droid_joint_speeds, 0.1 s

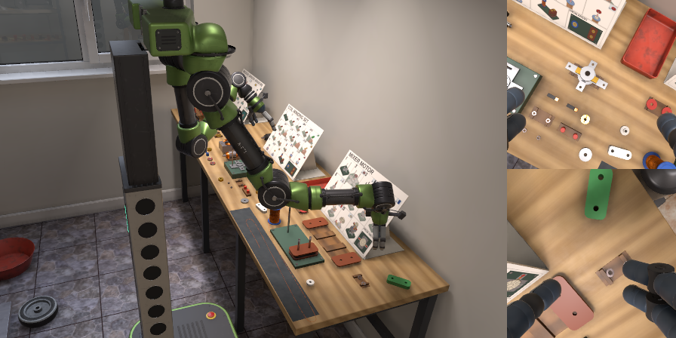R joints 19 25 69 39 -79 98, 649 -337 163, 10 -6 -99, -53 -85 0, 50, tips 0 -34 145, 12 33 146, -12 33 147. L joints 31 0 132 48 -105 98, 476 366 346, 41 13 -90, 41 -91 6, 108, tips 0 63 145, 12 -62 147, -12 -62 147. Torso joints 759. Base. Camera -198 -1322 1074, 31 83 -47, 94 -34 3

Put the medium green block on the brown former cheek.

[0.08, 0.56, -0.94, 0.00, 0.56, -0.01, 0.61, 0.000, 0.000, 0.000, 0.000, 0.000, 0.000, 0.000, 0.000, 0.000, 0.00, 0.00, 0.00, 0.00, 0.00, 0.00, 0.15, 0.000, 0.000, 0.000, 0.000, 0.000, 0.000, 0.000, 0.000, 0.000, 0.000, 0.000, 0.000, 0.00]
